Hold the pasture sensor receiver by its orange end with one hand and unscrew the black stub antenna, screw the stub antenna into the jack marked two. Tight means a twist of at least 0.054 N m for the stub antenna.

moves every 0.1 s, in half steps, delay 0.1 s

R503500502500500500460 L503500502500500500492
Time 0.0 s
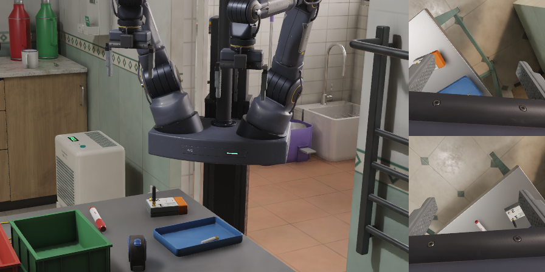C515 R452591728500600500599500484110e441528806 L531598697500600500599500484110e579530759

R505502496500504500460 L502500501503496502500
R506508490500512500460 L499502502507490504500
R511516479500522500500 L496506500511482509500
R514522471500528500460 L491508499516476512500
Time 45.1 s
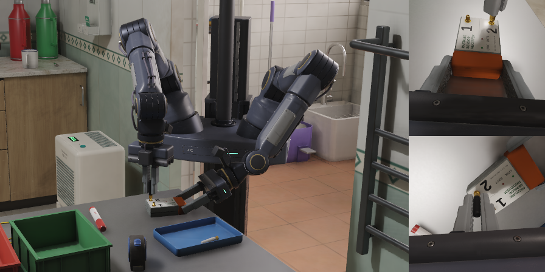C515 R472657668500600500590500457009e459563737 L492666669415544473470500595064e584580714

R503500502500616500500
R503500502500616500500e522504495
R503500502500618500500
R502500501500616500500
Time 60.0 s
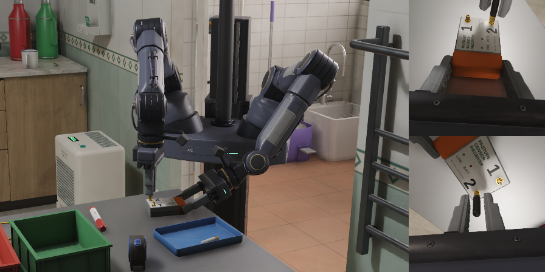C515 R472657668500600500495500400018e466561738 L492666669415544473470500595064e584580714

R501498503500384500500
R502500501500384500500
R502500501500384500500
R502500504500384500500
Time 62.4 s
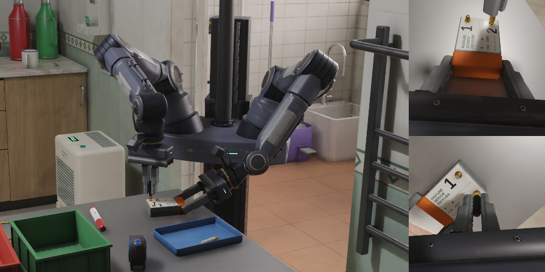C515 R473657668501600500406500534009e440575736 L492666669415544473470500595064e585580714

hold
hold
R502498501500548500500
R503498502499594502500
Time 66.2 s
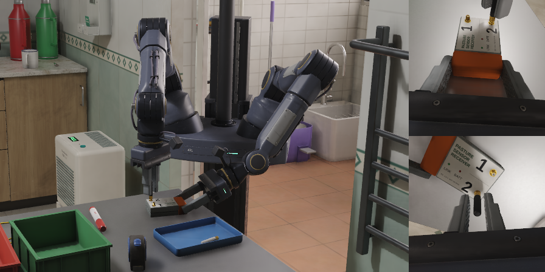C515 R472657668500600501453501412018e469561738 L492665669415544473470500595064e584580714

R502498501500390500500
R502498501500392500500
R503498502500392500500
R502498504500394500500
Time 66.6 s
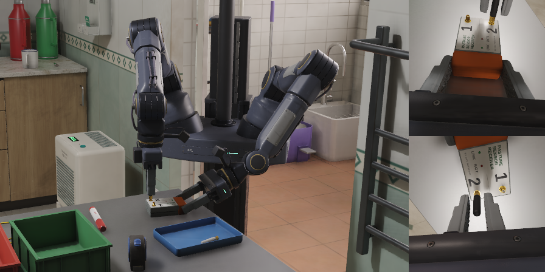C515 R472657668500600501529501404018e463561737 L492666669415544473470500595064e584580714

R501500503500394500500
R502500501500392500500
R502500501500390500500
R503498502500390500500
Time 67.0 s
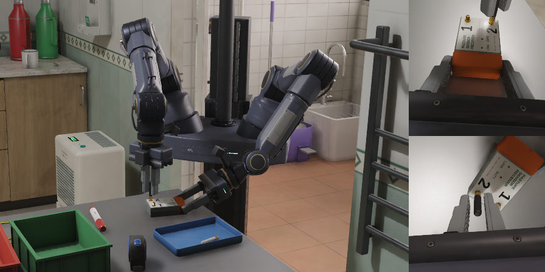C515 R472657668500600500591500460018e457563737 L492666669415544473470500595064e584580714

R502498504500390500500e470520495
R502498504500392500500
R501500503500394500500
R502500501500392500500
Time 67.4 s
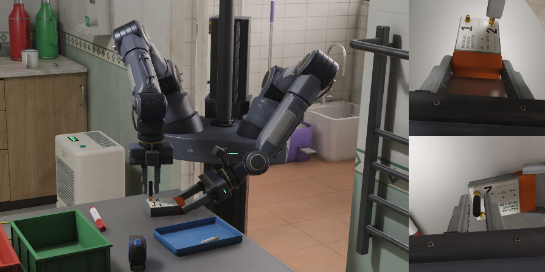C515 R472657668500600500596500527018e453565737 L492666669414544473470500595064e585580714

R502500501500392500500
R503498502500390500500
R503498502500394500500
R502498501500392500500
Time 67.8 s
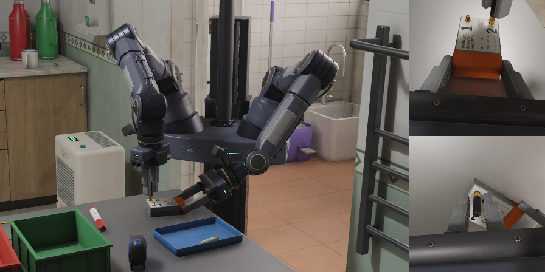C515 R472657668500600500542500591018e448568737 L492665669415544473470500595064e585580714

R501500503500390500500
R502500504498392499500
R503500502498392499500
R502498501500394500500e482526496
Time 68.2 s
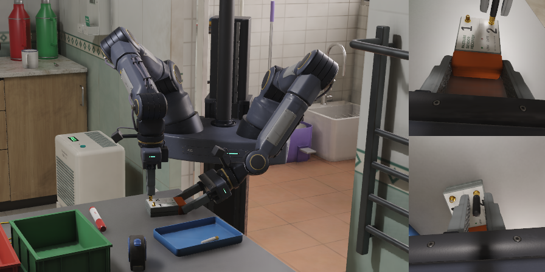C515 R472657668501600500474500597018e445570737 L492666669415544473470500595064e585580714

R502498501499392502500
R501498503500396500495
R502500504500422500500
R502500501500450500500
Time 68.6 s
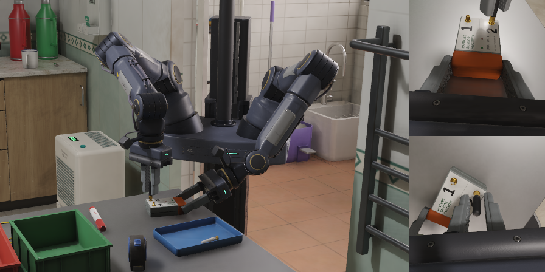C515 R472657668500600500415500552018e441574736 L492665669415544473470500595064e585580714

R503498502500476500500
hold
R502498504500498500496
hold
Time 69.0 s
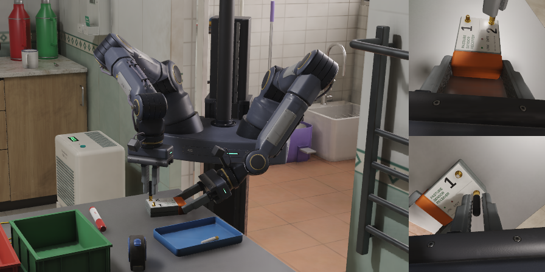C515 R472657668500600501405500531013e440575736 L492666669415544473470500595064e585580714

R502500501499500502497
hold
hold
hold
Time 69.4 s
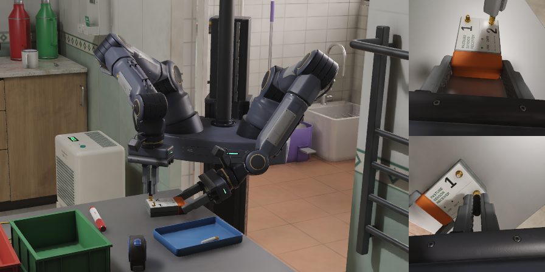C515 R472657668500600500405500531009e441575736 L492666669415544473470500595064e585580714

R501500503500544500500
R502500501500588500500
R503500502500608500500
R503500502499610502500e513494499
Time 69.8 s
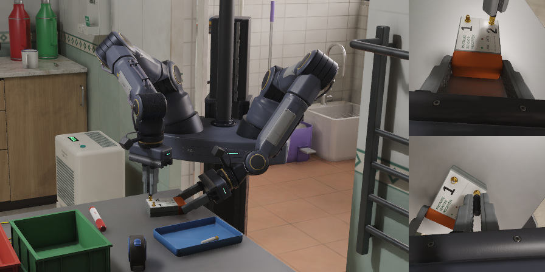C515 R472657668501600501425500566008e442573736 L491666669415544473470500595064e584580714

R503500502499610502500
R502500501500610500500
R502498501500610500500
R502498501499612502500
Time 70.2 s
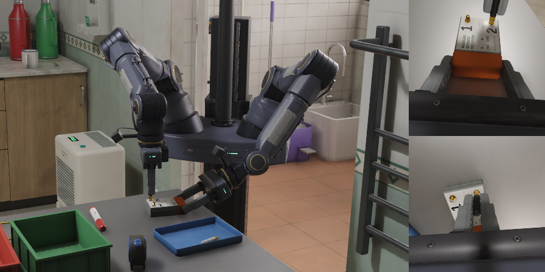C515 R473657668501600500493500600008e444570737 L492666669415544473470500595064e585580714

R502500501499612502500
R502498501500610500500
R501498503500612500500
R501498503500612500500
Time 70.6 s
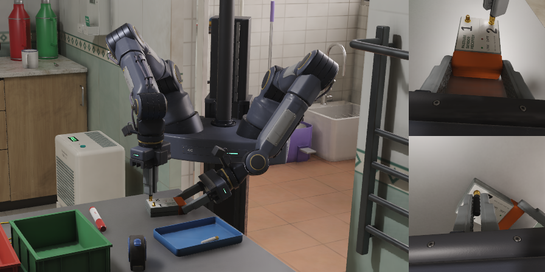C515 R473657668501600500567500575008e449567737 L492666669415544473470500595064e585580714

R501498503500610500500
R502498501500610500500e520500494
R502498501501610503500
R502500501502612501500
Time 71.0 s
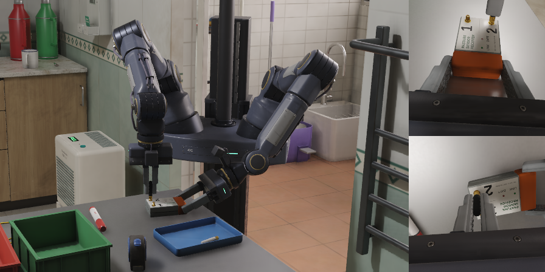C515 R472657668500600500600500505008e453565737 L491665669415544473470500595064e584580714

R501498503500610500500
R501498503500610500500
R501498503499612502500
R501500503500610500500
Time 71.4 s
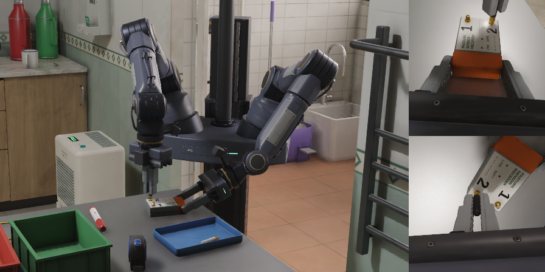C515 R472657668500600500573500432008e459563737 L491665669415544473470500595064e584580714

R502498504500610500500
R501498503500610500500
R502498504500610500500
R501498503500608500500e520506494
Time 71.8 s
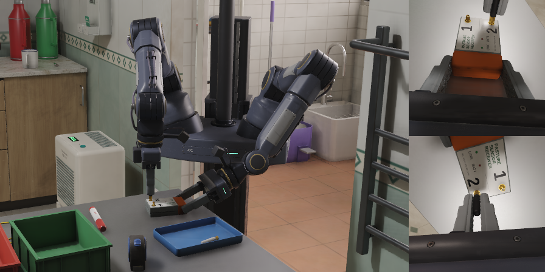C515 R472657668500600500503500400009e465561738 L491665669415544473470500595064e584580714

R502498501500592500500
R502498501500574500500
R503498502499554502500
R503498502499540502500
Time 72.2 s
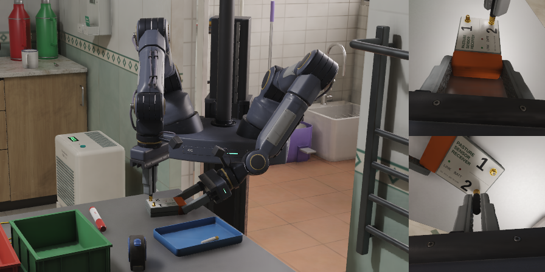C515 R472657668500600500442500419009e470561738 L492665669415544473470500595064e585580714

R503498502500528500500
R502498501500520500500
R502498501500510500500
R503498502500504500500
